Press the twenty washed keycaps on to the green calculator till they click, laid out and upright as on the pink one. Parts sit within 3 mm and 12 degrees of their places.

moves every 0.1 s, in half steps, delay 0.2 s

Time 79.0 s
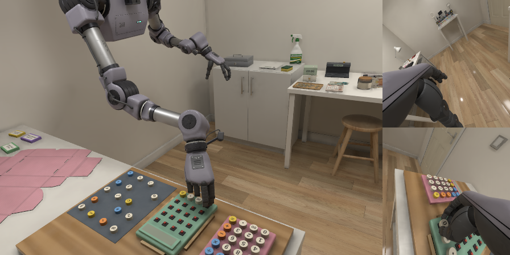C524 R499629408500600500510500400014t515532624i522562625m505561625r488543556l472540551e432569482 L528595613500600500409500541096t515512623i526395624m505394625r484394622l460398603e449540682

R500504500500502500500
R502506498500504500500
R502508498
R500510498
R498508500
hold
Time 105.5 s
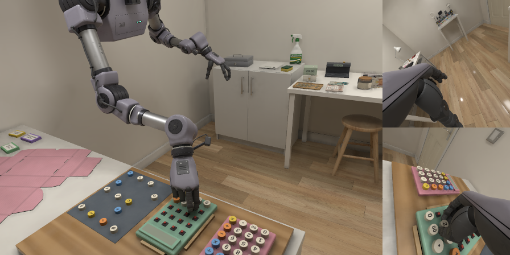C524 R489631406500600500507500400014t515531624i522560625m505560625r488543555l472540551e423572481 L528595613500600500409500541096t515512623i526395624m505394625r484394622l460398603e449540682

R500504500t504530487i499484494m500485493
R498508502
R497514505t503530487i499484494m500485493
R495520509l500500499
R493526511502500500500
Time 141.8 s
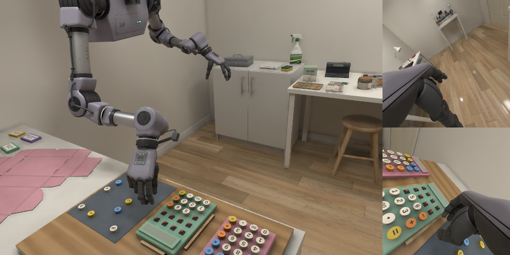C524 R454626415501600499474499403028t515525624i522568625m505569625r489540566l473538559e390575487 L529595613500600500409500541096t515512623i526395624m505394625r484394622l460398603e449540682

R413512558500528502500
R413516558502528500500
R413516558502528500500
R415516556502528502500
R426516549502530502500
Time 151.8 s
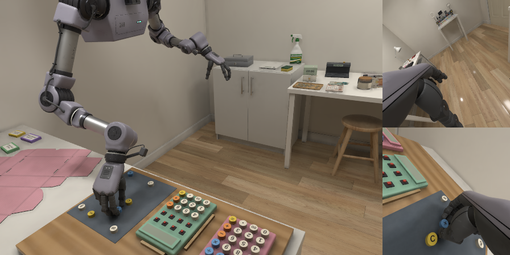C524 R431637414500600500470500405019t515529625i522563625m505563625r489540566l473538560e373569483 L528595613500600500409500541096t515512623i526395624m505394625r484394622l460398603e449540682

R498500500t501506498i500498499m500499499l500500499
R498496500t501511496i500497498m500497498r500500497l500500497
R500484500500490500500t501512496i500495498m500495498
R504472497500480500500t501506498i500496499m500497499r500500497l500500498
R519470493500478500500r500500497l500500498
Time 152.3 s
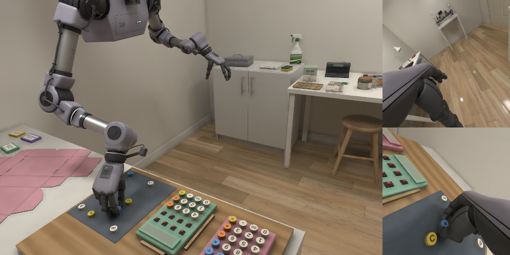C524 R431636414500600500471500404014t515533624i522561625m505562625r489540564l473538558e371568483 L528595613500600500409500541096t515512623i526395624m505394625r484394622l460398603e449540682

R541474488500480500500l500500498
R564476483500482500500r500500497l500500498
R574480482500484500500
R580482479500484500500t500506499r500501497l500501498
R580484479500484500500
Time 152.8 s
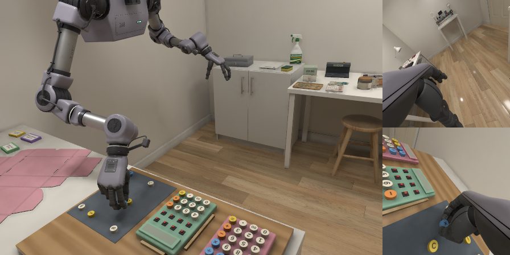C524 R441629411500600500489500401014t515532624i522561625m505562625r489540560l473538555e377569479 L528595613500600500409500541096t515512623i526395624m505394625r484394622l460398603e449540682

R580490477500484500500
R576496479500484498500r500501499l500501498
R566504483500484498500
R551510487500484500500t501508498i500496499m500496499r500501499l500501499
R529512492t501507498m500497499
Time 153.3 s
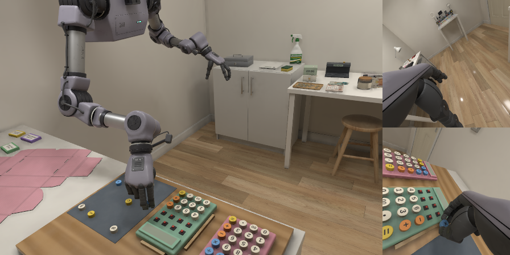C524 R464626404500600500506500400015t515532624i522561625m505562625r488542557l472539551e396573478 L528595613500600500409500541096t515512623i526395624m505394625r484394622l460398603e449540682

R508512497t501508498
R500512500
R498508500m500496499
R500504500
hold
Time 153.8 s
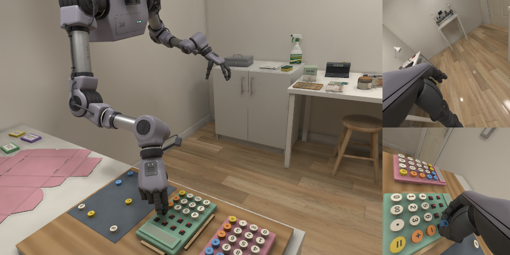C524 R467629404500600501510501400014t515532624i522561625m505562625r488542556l472540551e400573478 L528595613500600500409500541096t515512623i526395624m505394625r484394622l460398603e449540682

hold
hold
R500502500498500500500
R500504502498502498500
R500508502
R500512500
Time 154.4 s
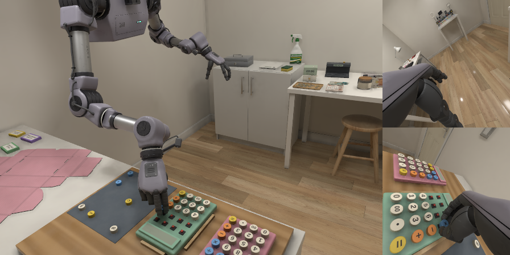C524 R468630403500600500510500400014t515532624i522561625m505562625r488542556l472540551e400573478 L528595613500600500409500541096t515512623i526395624m505394625r484394622l460398603e449540682

hold
R500502500
hold
hold
R500502500t501514496i499492498m500493497
R500504500t502522492i499488496m500489495r500500501
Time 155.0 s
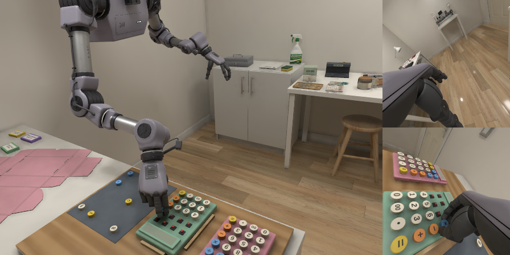C524 R468631404501600500509499400014t515532624i522561625m505561625r488542556l472540551e400573479 L528595613500600500409500541096t515512623i526395624m505394625r484394622l460398603e449540682

R498508502t502524491i499487495m500488494
R497514505t503525490i499487495m500487494r500501500
R495520507t504528489i499486495m500486494
R493526511t504531486i499485494m500485493
R493526511r500500499
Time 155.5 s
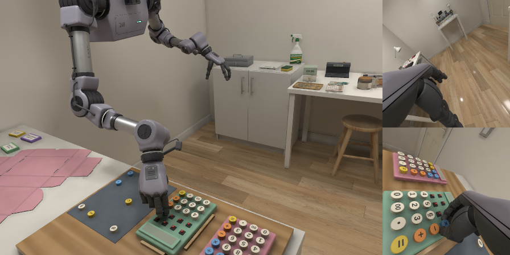C524 R468632404501600499509499400012t514533624i522559625m505560624r488543556l472540551e400573479 L528595613500600500409500541096t515512623i526395624m505394625r484394622l460398603e449540682

Rm500486494
hold
hold
R497512505502500500500t502516495i499492498m500492498
R498502500500500500500t500499500i500499500m500499500
R500502500i500501500m500500499
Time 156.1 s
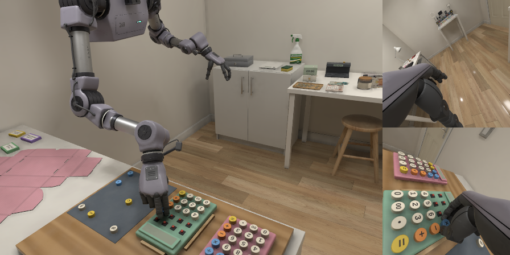C524 R468632404502600498509498400012t514533624i522559625m505561625r488543556l472540551e400574480 L528595613500600500409500541096t515512623i526395624m505394625r484394622l460398603e449540682

R500502500500498500500m500500499
Rt500501500i500501500m500501500
R498498500500500500500t500500499i500501500m500501500
R500480500t500496499i501505499m500505500r500500501
R500464498t501494500i501508500m500508501r500498505l500499504
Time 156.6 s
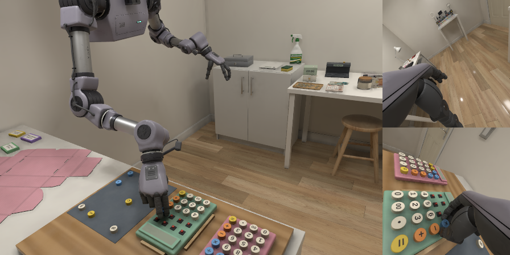C524 R468632404501600498510498401017t514530624i522561625m505563624r488543556l472540551e400574479 L528595613500600500409500541096t515512623i526395624m505394625r484394622l460398603e449540682

R498472482m500506501r500499505l501498505
R496490468t501498501i500503501m500502501r500499505l501498506
R498502470m500499500r500499505l500499504
R500508482r500499504
R498518498r500499503l500500501
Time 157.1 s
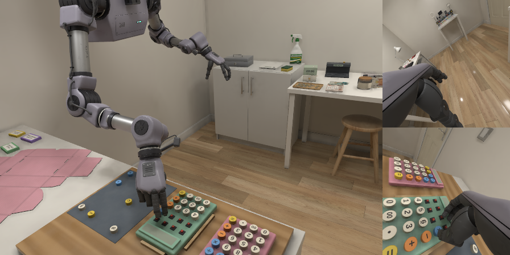C524 R467627398501600498510498401029t515525624i522569626m505569625r489541563l473538558e399572475 L528595613500600500409500541096t515512623i526395624m505394625r484394622l460398603e449540682

R497522506r500499502l500500501
R495524509
R491532511
hold
hold
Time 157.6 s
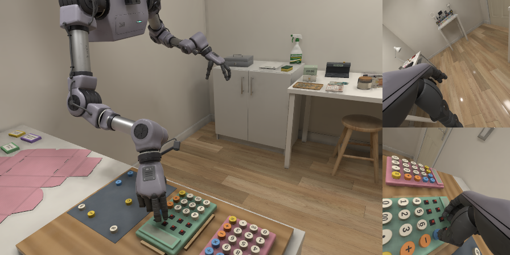C524 R467629398502600498510498401028t514525624i522569626m505569625r489540566l473538559e400572475 L529595613500600500409500541096t515512623i526395624m505394625r484394622l460398603e449540682

hold
R495520507
R497510505t501499502
R498504502
R500498500
R500492500t501497501
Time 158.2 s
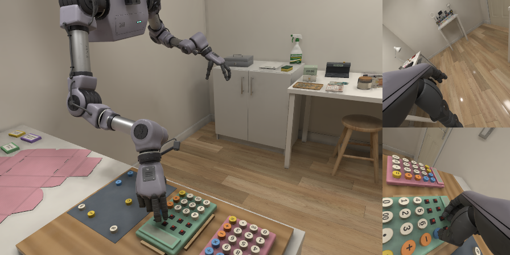C524 R467629398502600499510499401027t515527625i522569626m505569625r489540566l473538559e400572475 L528595613500600500409500541096t515512623i526395624m505394625r484394622l460398603e449540682

R496486503
R475486507t500500499
R450490515
R422494523500498500500
R407498529
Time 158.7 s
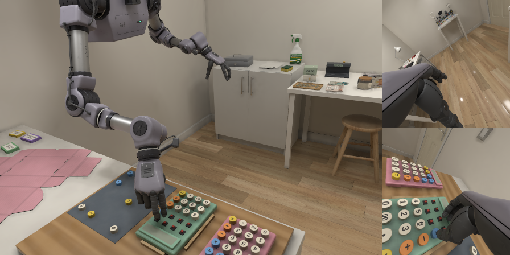C524 R464626399501600498510498401029t516525625i522569626m505569625r489540566l473538559e393571475 L529595613500600500409500541096t515512623i526395624m505394625r484394622l460398603e449540682

R399502532502498500500
R399504532502498502500
R401506530
R403510531
R399514532502498500500
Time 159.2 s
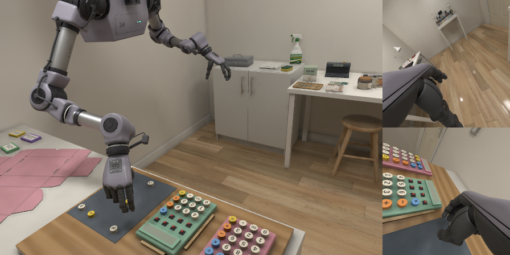C524 R439626407501600498512498401028t515525624i522569626m505569625r489540566l473538559e363560474 L528595613500600500409500541096t515512623i526395624m505394625r484394622l460398603e449539682

R401516532
R401516530
R403518529502498502500
R417516526
R438516519
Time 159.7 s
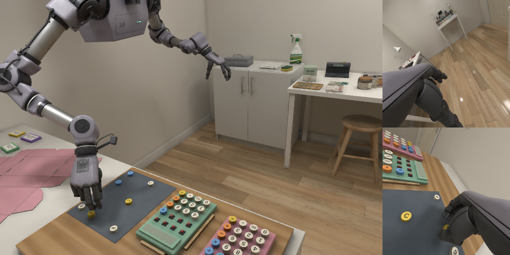C524 R412630416501600499513499401028t515525624i522569626m505569625r489540566l473538559e342540471 L528595613500600500409500541096t515512623i526395624m505394625r484394622l460398603e449539682

R465522511
R488526504
R502520500
R500510500
hold
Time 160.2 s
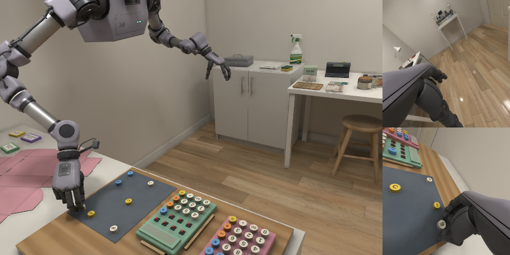C524 R401636420500600500513500401028t515525624i522569626m505569625r489540566l473538559e339539475 L528595613500600500409500541096t515512623i526395624m505394625r484394622l460398603e449540682

hold
hold
R500502502t500503500i500496500m500497500
R500504502t500505500i499494500m500493500
Ri499494500m500495500
Rt500505500i499494500m500495500
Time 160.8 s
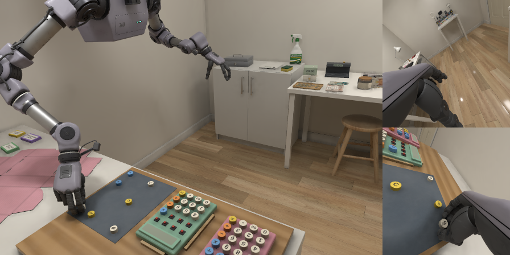C524 R401637420500600500513500401021t515528625i522564626m505564625r489540566l473538559e339540476 L528595613500600500409500541096t515512623i526395624m505394625r484394622l460398603e449540682

Rt500505500i500495500m500495500
Rt500505500
Rt500504498i500497498m500500499
R498498500t501509497i500495498m500498498r500501498l500500498
R500484500t501512496i499494498m500496498r500500497
